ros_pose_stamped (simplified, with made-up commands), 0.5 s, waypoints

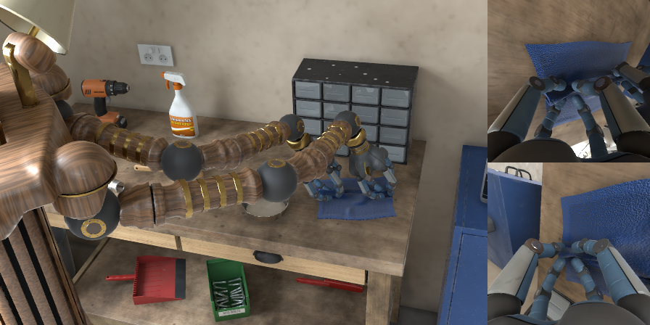R 987 -145 925, 38 -22 -90, -20 93 -31, 26, tips 0 -23 179, 23 -2 178, -1 22 178, -23 0 179. L 840 -64 925, 39 -20 -90, 89 32 31, 25, tips 0 23 179, 22 2 178, -1 -22 178, -24 0 179. Camera 7 -1371 2151, 31 76 -58, 90 -43 -9
right_pose: {position: {x: 0.9867, y: -0.1448, z: 0.9248}, orientation: {x: -0.127, y: 0.966, z: -0.137, w: 0.178}}
right_gripper: {position: 0.0258}
right_thumb: {thumb_x: 0.0000, thumb_y: -0.0232, thumb_z: 0.1787}
right_index: {index_x: 0.0229, index_y: -0.0019, index_z: 0.1781}
right_middle: {middle_x: -0.0014, middle_y: 0.0222, middle_z: 0.1780}
right_ring: {ring_x: -0.0234, ring_y: 0.0000, ring_z: 0.1789}
left_pose: {position: {x: 0.8399, y: -0.0640, z: 0.9247}, orientation: {x: 0.581, y: 0.782, z: 0.034, w: 0.222}}
left_gripper: {position: 0.0254}
left_thumb: {thumb_x: 0.0000, thumb_y: 0.0228, thumb_z: 0.1789}
left_index: {index_x: 0.0224, index_y: 0.0016, index_z: 0.1782}
left_middle: {middle_x: -0.0015, middle_y: -0.0222, middle_z: 0.1780}
left_ring: {ring_x: -0.0243, ring_y: 0.0000, ring_z: 0.1790}

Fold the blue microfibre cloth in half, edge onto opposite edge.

right_pose: {position: {x: 0.9834, y: -0.1429, z: 0.9207}, orientation: {x: -0.127, y: 0.966, z: -0.137, w: 0.178}}
right_gripper: {position: 0.0000}
right_thumb: {thumb_x: 0.0000, thumb_y: -0.0151, thumb_z: 0.1792}
right_index: {index_x: 0.0146, index_y: 0.0001, index_z: 0.1793}
right_middle: {middle_x: -0.0001, middle_y: 0.0142, middle_z: 0.1794}
right_ring: {ring_x: -0.0135, ring_y: 0.0003, ring_z: 0.1788}
left_pose: {position: {x: 0.8362, y: -0.0620, z: 0.9201}, orientation: {x: 0.581, y: 0.782, z: 0.033, w: 0.222}}
left_gripper: {position: 0.0084}
left_thumb: {thumb_x: 0.0000, thumb_y: 0.0131, thumb_z: 0.1790}
left_index: {index_x: 0.0130, index_y: -0.0004, index_z: 0.1792}
left_middle: {middle_x: -0.0001, middle_y: -0.0133, middle_z: 0.1792}
left_ring: {ring_x: -0.0140, ring_y: 0.0000, ring_z: 0.1793}
